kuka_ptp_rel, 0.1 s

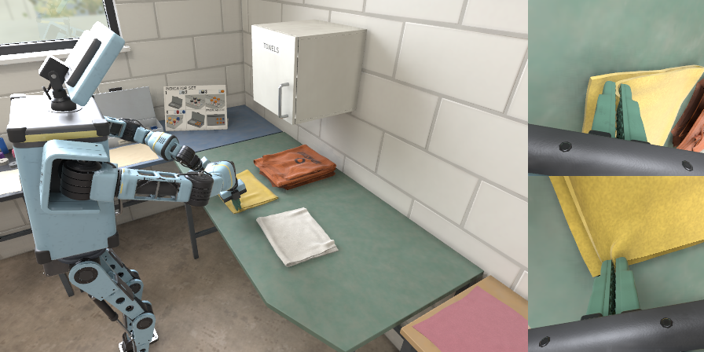R joints 78 11 -95 61 -115 66 -31, 561 -77 28, 21 -1 -98, 98 -5 21, 3. L joints 64 36 -83 88 -151 56 155, 559 199 29, 58 -2 -82, 81 -5 58, 4. Torso joints 512. Base. Camera 34 -1202 950, 43 73 -52, 86 -52 -1

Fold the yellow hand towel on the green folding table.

R: PTP_REL {A1 0.05, A2 -0.30, A3 -0.03, A4 -0.46, A5 0.10, A6 0.18, A7 -0.12}
R: GRIP(0.0)
L: PTP_REL {A1 -0.11, A2 0.06, A3 0.00, A4 0.01, A5 -0.09, A6 -0.10, A7 0.04}
L: GRIP(2.2)
